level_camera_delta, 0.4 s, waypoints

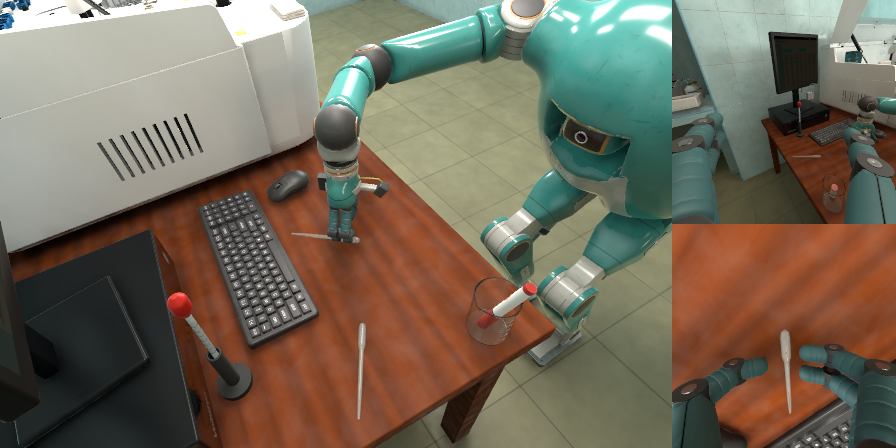R -34 569 523, 0 100 0, -26 0 -97, 30, tips 0 -24 129, 12 23 130, -12 22 131. L 346 207 187, -100 7 -5, -4 16 99, 126, tips 0 75 145, 12 -74 147, -12 -74 147. Camera 611, -8 73 68, 99 10 0

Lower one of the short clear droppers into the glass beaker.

R501544496500499500501t500500500i500500500m500501500 L500500500
